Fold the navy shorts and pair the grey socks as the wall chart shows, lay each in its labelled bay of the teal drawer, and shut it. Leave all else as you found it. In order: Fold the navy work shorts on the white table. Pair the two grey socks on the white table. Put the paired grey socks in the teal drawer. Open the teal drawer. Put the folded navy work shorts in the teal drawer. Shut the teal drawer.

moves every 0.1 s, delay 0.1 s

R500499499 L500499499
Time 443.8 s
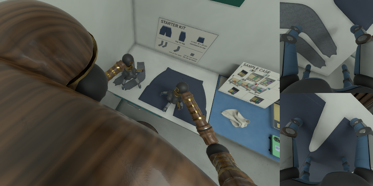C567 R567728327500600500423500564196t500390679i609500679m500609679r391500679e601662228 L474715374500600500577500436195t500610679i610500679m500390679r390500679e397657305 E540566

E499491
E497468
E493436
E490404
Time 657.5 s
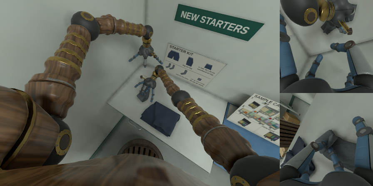C559 R504726386450573454554568550000t500492681i615500677m499511679r384500677e556638320 L508670434500600500489500401046t500532679i646500657m500467679r354500658e438560366 E510558

R501497495
hold
hold
hold
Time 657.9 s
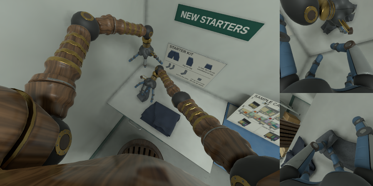C559 R504725385450573454554568550000t500492681i615500677m499511679r384500677e557639319 L508670434500600500489500401046t500532679i646500657m500467679r354500658e438560366 E510558

R500499498501500499500t500533476m501457466
R500498498502500498500t500518485i508500496m501472478r492500496
R501498498503499497500t500492495i517500491m501503494r480500488
R501499499505499495500t500472498i522500487m501526499r479500487
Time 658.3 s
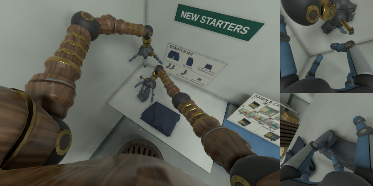C559 R504725385451575455555566551000t500492681i617500676m499511679r383500677e558640318 L508670434500600500489500401046t500532679i646500657m500467679r354500658e438560366 E510558

R501499499506500494500t500471501i522500485m501532502r484500489
R501499499507500493500t500477502i515500489m500526504r487500490
R501499500507499493500t500491501m500511502r491500493
R501500500507499493500t500498500m500502501
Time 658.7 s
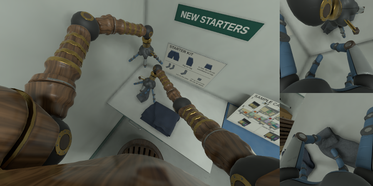C559 R505726386460584463561555558060t500461679i645500659m500540678r358500661e560646313 L508670434500600500489500401046t500532679i646500657m500467679r354500658e438560366 E510558

R501499500507500492500i502500498
R501500500507500492500m500499500
R501500500507499493500e503501499
R502500500506498494500
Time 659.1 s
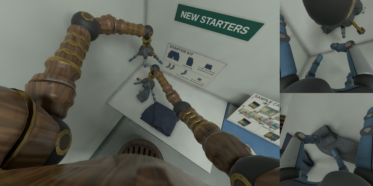C559 R506726387470591472566541563061t500460679i644500659m500540679r354500658e561650308 L508670434500600500489500401046t500532679i646500657m500467679r354500658e438560366 E510558

R503500501506499494500
R502500501507499493500
R502499500507499493500
R502499500506499494500
